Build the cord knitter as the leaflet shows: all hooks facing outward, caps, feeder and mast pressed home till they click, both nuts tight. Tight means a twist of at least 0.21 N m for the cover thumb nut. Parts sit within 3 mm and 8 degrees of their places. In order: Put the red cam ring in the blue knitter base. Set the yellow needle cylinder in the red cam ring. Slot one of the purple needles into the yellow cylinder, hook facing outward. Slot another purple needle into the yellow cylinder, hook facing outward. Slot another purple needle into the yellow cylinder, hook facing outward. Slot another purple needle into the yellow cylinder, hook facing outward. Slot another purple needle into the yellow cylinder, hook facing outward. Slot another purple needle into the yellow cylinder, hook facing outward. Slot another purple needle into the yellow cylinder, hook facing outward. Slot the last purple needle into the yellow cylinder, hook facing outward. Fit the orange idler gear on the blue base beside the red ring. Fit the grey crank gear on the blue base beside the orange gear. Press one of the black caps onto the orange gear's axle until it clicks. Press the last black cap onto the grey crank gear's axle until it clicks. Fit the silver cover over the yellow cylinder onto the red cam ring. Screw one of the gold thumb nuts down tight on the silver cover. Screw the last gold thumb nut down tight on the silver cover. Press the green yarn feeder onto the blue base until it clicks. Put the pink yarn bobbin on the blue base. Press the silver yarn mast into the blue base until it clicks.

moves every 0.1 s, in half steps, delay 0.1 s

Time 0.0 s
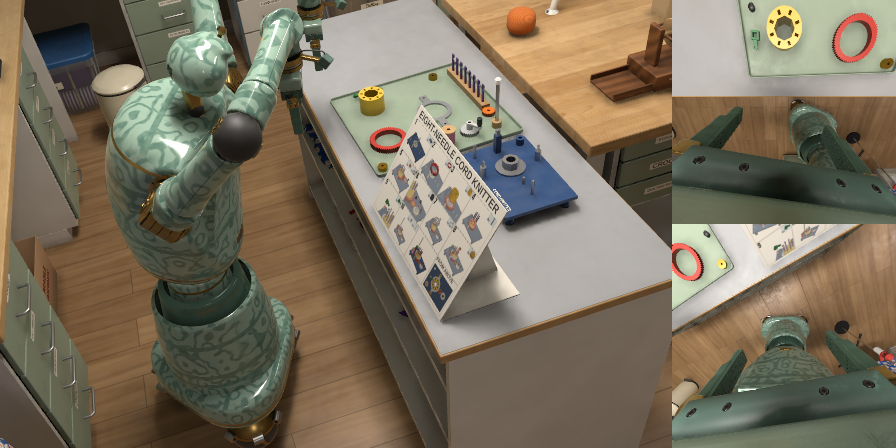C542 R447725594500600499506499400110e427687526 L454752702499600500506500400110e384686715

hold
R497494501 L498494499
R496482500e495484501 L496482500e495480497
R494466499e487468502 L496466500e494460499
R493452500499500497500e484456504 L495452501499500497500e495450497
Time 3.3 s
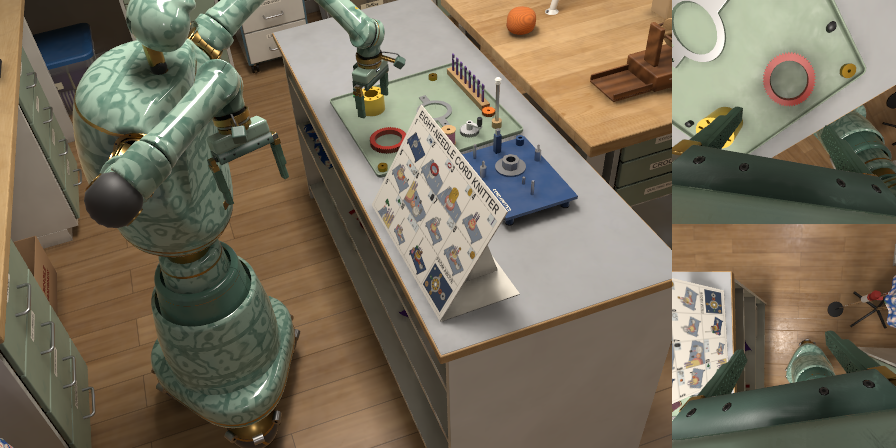C542 R430719515515594470410501457110e379681474 L492782672499600500440499420110e442687706

R472570405488542497500 L532568472499514497500
R475568416487538499500 L519546483499508497500
R479558432488530500500e474552480 L509524492
R485542454491522499500e483542485 L503508499499502497500
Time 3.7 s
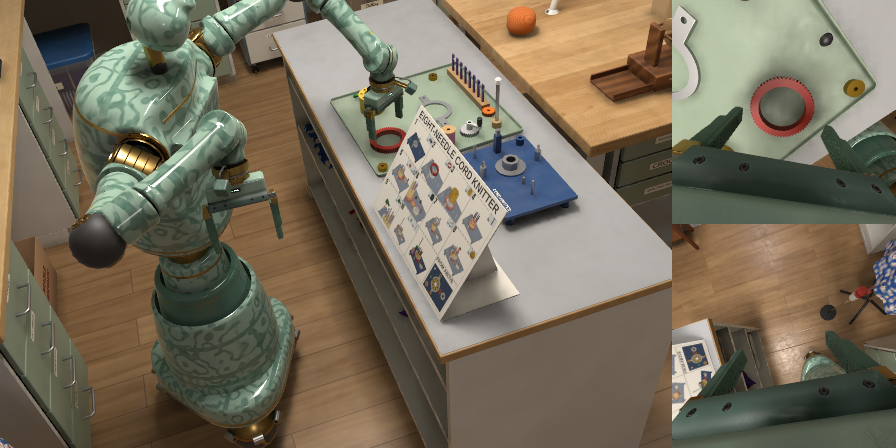C542 R425734497506591460401500484110e371695468 L497793668499600500434499425110e448695700

R492520477
L500498500
hold
hold
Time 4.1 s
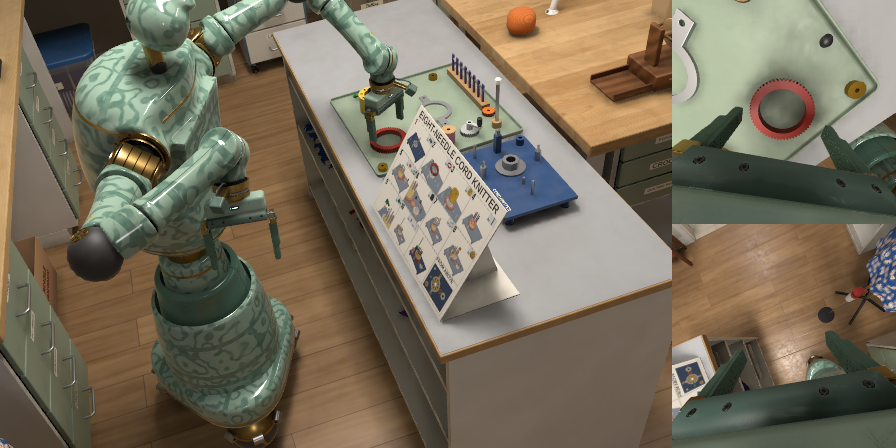C542 R424736494505591458401500489110e370697467 L497793668500600500434500425110e448695700

R498500499
hold
hold
hold
L501514503
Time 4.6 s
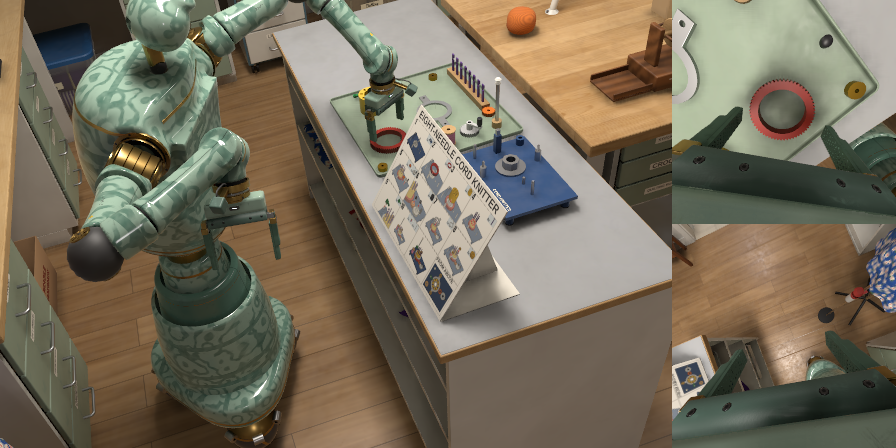C542 R424737494505591458401500489110e369697467 L497793668500600500434500425110e448695700

L500532504502500501500
L498540503
L501538503
L499532502
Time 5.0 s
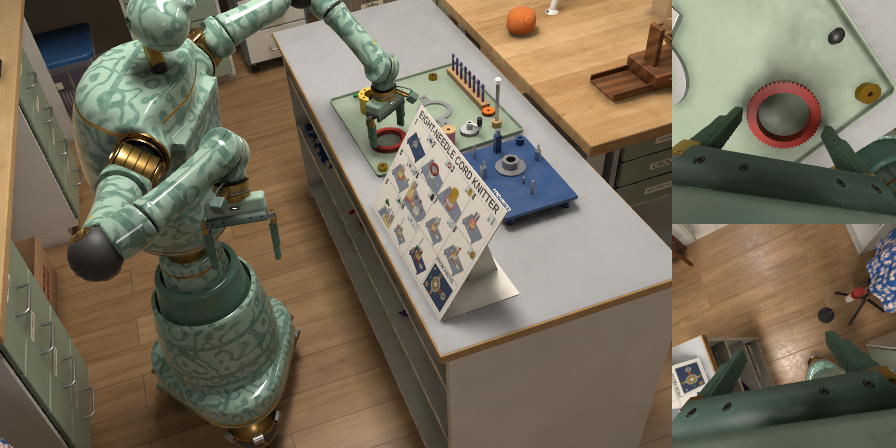C542 R424737494505591458401500489110e369697467 L497801668499600500434500425110e451700698

L500524500
L500510500
hold
hold
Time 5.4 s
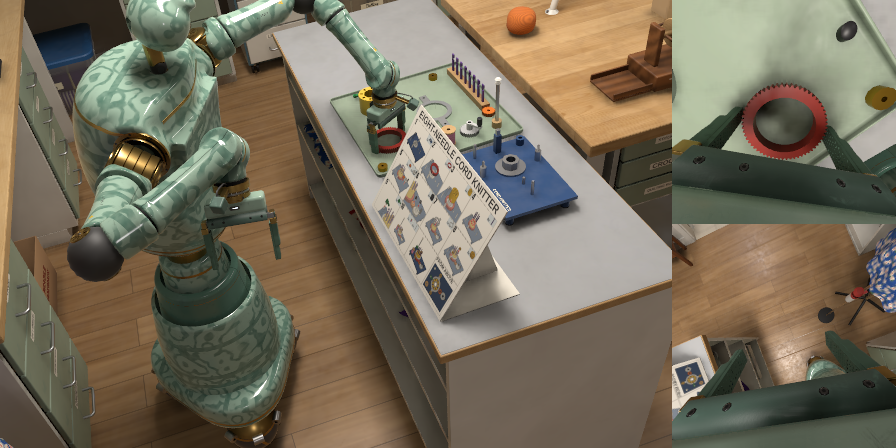C542 R424737494505591458401500489110e369697467 L497804668500600500434500425110e451702698

hold
L500500500500500500488
hold
hold
hold
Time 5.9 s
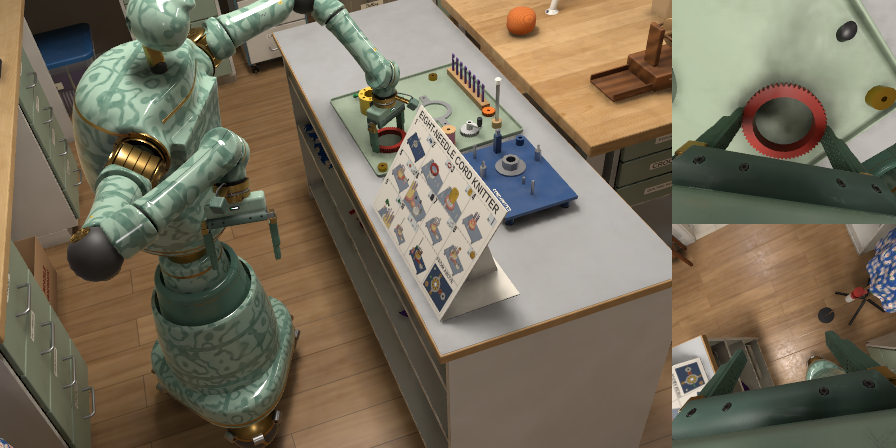C542 R424737494505591458401500489110e369697467 L497804668500600500434500425103e451702698

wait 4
L499480502500500500492
L501460503
L512450516
L522448534
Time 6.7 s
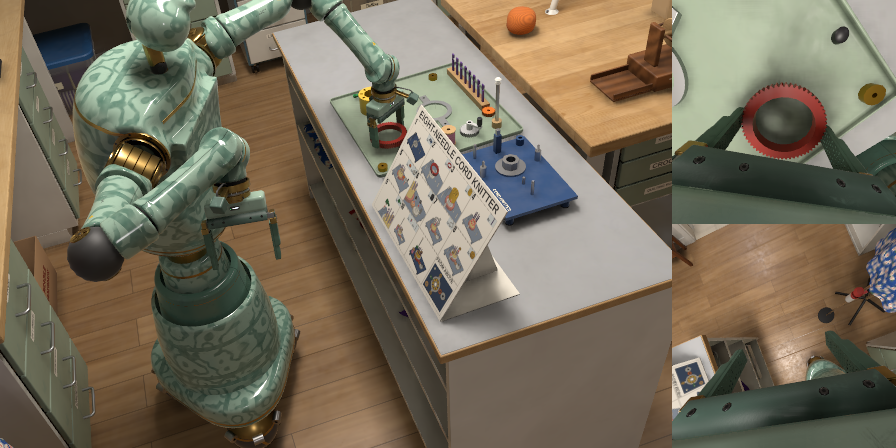C542 R424737494505591458401500489110e369697467 L498797670500600500434500425103e450698700

L535442551
L543436562
L546438564
L542448559
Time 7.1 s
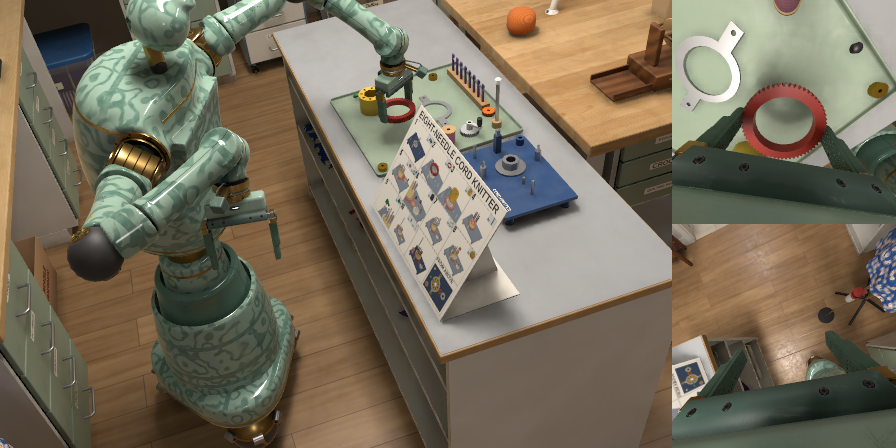C542 R424737494505591458401500489110e369697467 L507784682499600500434499425103e447696703

L535466548
L524484535
L512494516
L502496504
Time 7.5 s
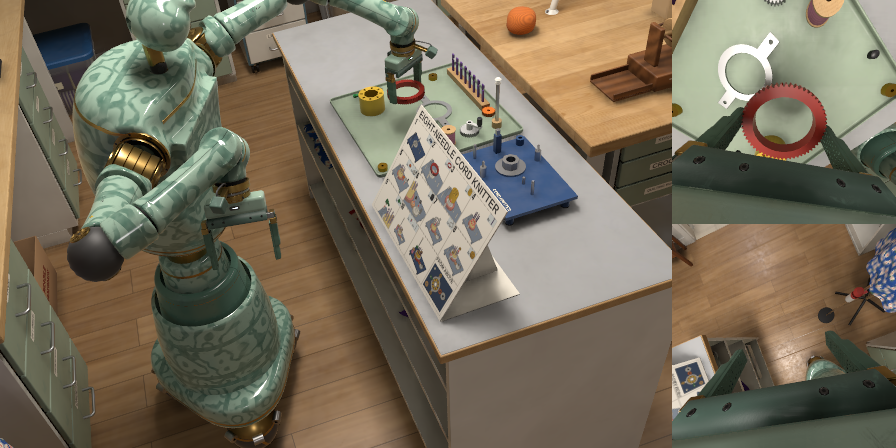C542 R424737494505591458401500489110e369697467 L513780690499600500434500425103e447698703

hold
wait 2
L497498501
L495498501 B502500500
L492498502 B504500500
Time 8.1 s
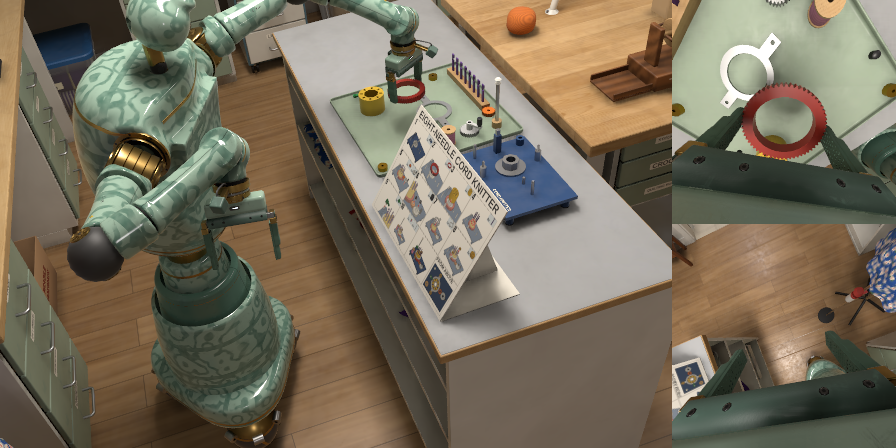C542 R424737494505591458401500489110e370697467 L513779690499600500434500425103e447697703

L492500502 B504500500
L487500502 B505500500
L485498503 B507500500
L483498502 B508500500
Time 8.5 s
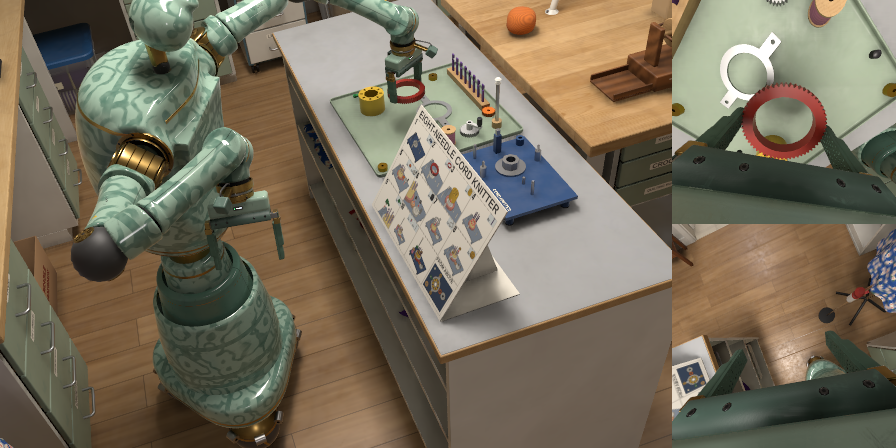C542 R426736493505591458401500489110e372697467 L513779690500600500434500425103e448696705

L483500502 B509500500
L479500504 B510500501
L476498505 B511500501
L475498504 B513500500
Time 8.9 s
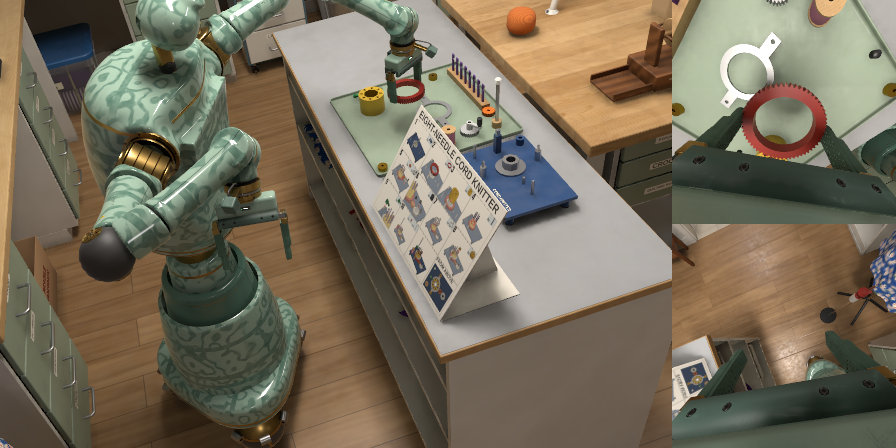C542 R431737493505591458401500488110e377697466 L513780691500600500434500425103e449694708

L473498503 B514500500
L473498503 B514500500
L469498505 B514499500
L466500506 B515499501
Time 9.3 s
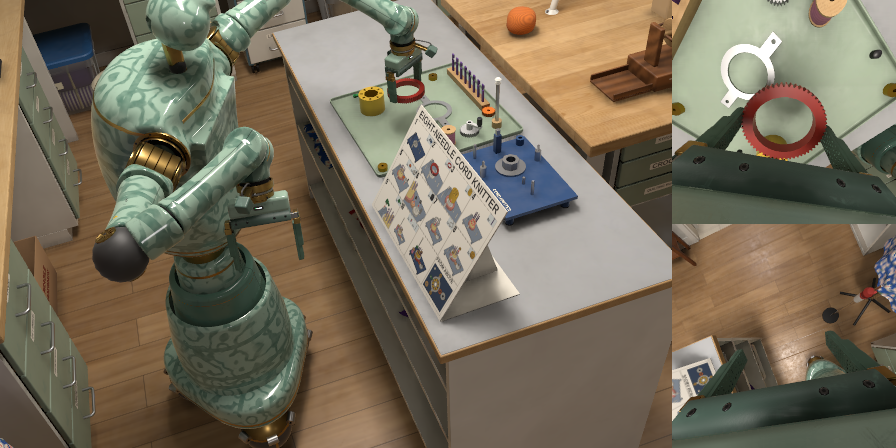C542 R437737492505591458401500488110e383697465 L513779690500600500434500425103e451693711

L467498504 B516500501
L469500505 B516500500
L466500506 B516500500
L465498505 B516500501
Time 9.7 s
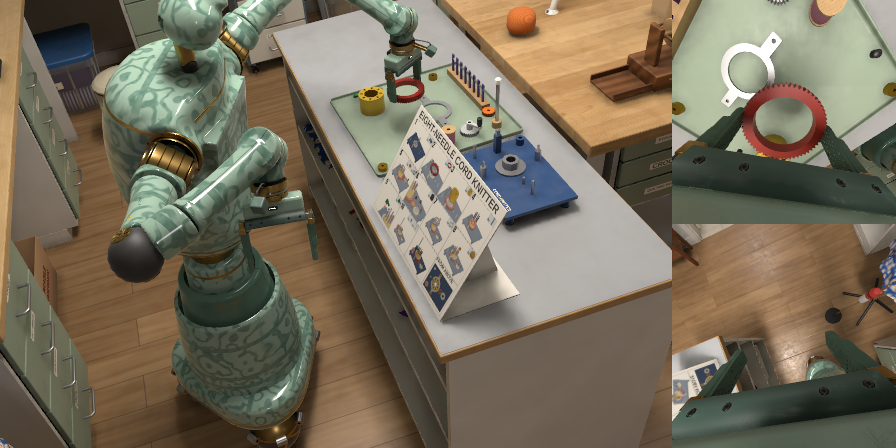C542 R444737491505591458401500488110e390697464 L512780691500600500434500425103e453691715

L465498505 B516500501
L466500506 B516500500
L466500506 B517500500
L467498504e474508522 B517500501
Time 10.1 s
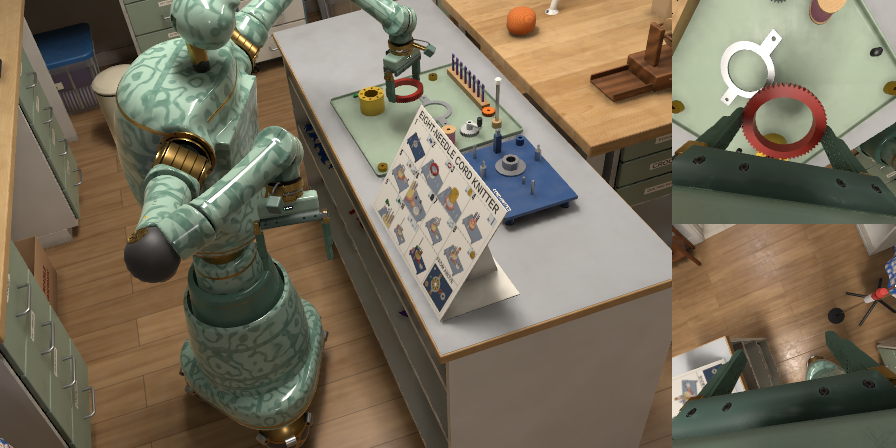C542 R451737490505591458401500488110e398697463 L512779691500600500434500425103e454691719

L467498504 B516500501
L467498504 B515500500
L467498504 B515500500
L470500504 B514500500
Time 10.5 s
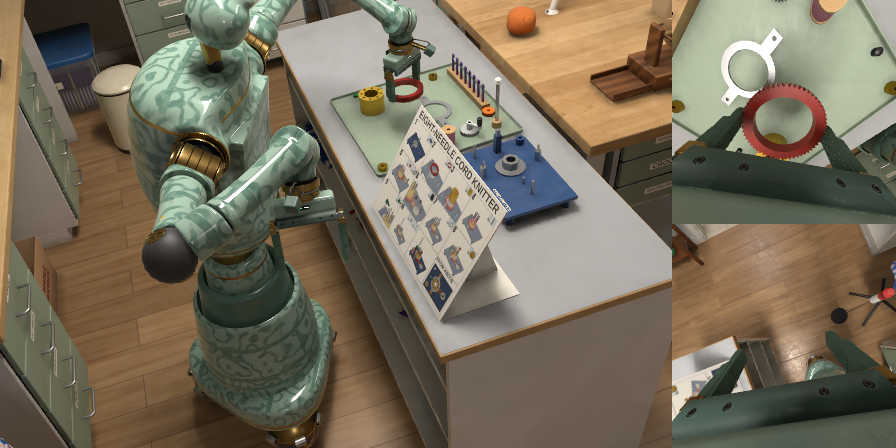C542 R458736489505591458401500488110e405698462 L512779691500600500434500425103e454693723

L472500505 B514500500
L475498504 B513500501
L475500504 B512499501
L476500505 B511499500
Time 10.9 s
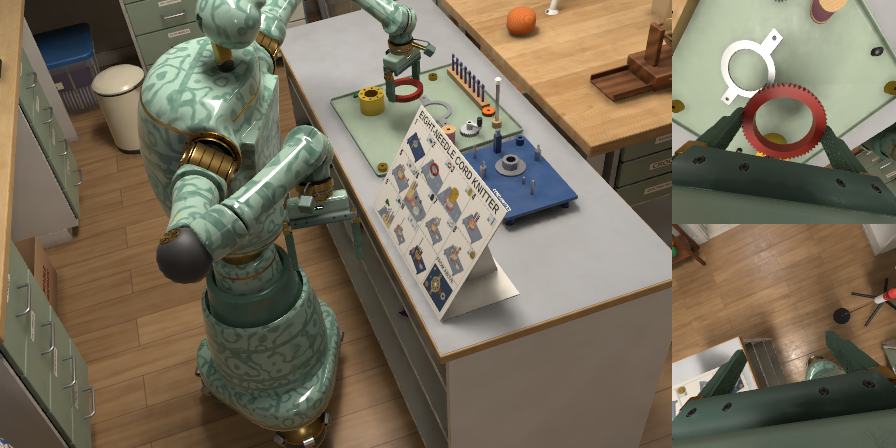C542 R465737488505591458401500488110e411698461 L512779691500600500434500425103e455695725

L478498501 B510500500
L482498503 B509500500
L484500504 B508500500
L486500501 B506500500
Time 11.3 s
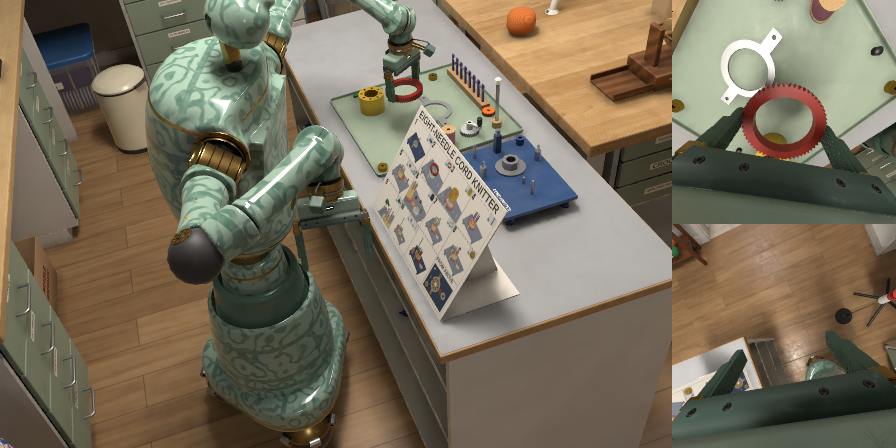C542 R469737487505591458401500488110e415698460 L512779691500600500434500425103e455698727

L487498502 B505500500
L490498501 B505500500
L493500500
B501500500
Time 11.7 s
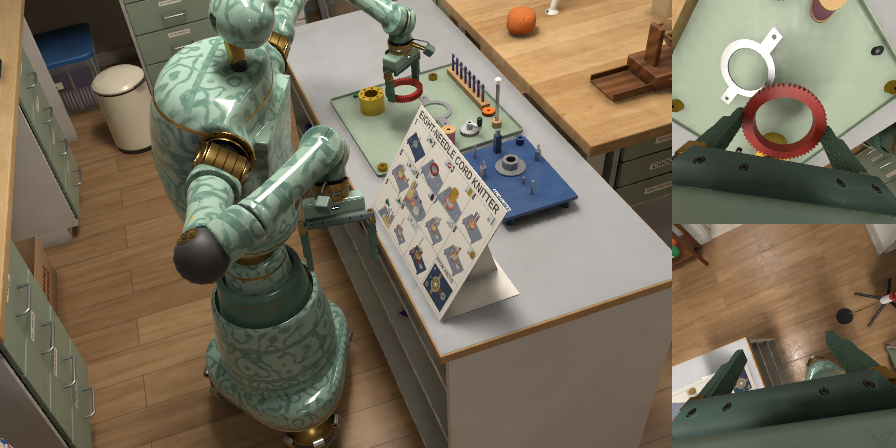C542 R471737487505591458401500488110e417698460 L512779691500600500434500425103e455699728

hold
hold
hold
hold
